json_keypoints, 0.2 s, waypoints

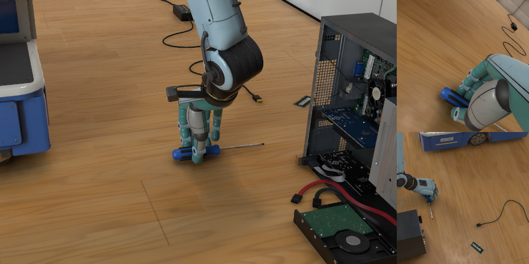R 384 544 22, 0 -1 -100, -100 -1 0, 20, tips 18 36 148, 25 75 149, 5 75 149, -15 72 144, -33 73 130. Camera 1283 236 573, -83 29 -47, 32 95 3
{"arm": {"points": [384.3, 544.9, 142.1, 404.3, 544.4, 22.1, 363.8, 544.0, 22.1], "thumb": [18.2, 36.5, 147.7], "index": [24.7, 74.6, 148.8], "middle": [5.2, 75.0, 148.9], "ring": [-15.0, 71.5, 144.4], "little": [-32.6, 72.6, 129.9]}}

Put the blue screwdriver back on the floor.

{"arm": {"points": [384.3, 545.0, 156.5, 397.0, 544.3, 36.5, 371.1, 544.1, 36.5], "thumb": [19.3, 61.6, 138.8], "index": [24.1, 60.6, 144.0], "middle": [5.3, 68.0, 146.9], "ring": [-14.7, 70.1, 143.9], "little": [-32.5, 73.0, 129.9]}}
